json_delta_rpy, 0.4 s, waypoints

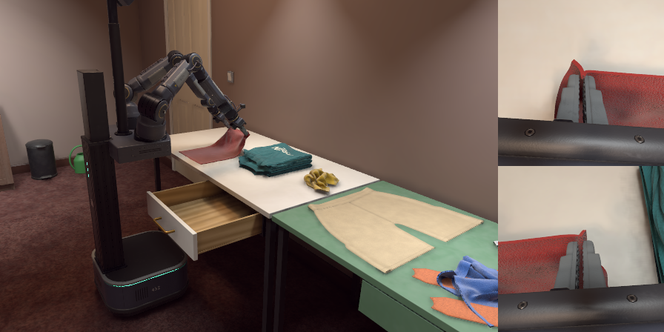R 664 -98 910, 64 0 -77, -1 -100 0, 4. L 665 101 909, 65 0 -76, 0 -100 0, 4. Base. Camera -586 -1941 1491, 54 77 -33, 82 -56 2

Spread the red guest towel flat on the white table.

{"right": {"position": {"x": 43.4, "y": -0.3, "z": -51.0}, "rotation": {"roll": -0.3, "pitch": -1.8, "yaw": -0.2}, "grip": 0.03}, "left": {"position": {"x": 43.2, "y": -0.5, "z": -49.9}, "rotation": {"roll": -0.1, "pitch": -1.4, "yaw": -0.3}, "grip": 0.02}, "base": {"forward": -0.1, "left": -0.2, "turn_left": 0.0}}
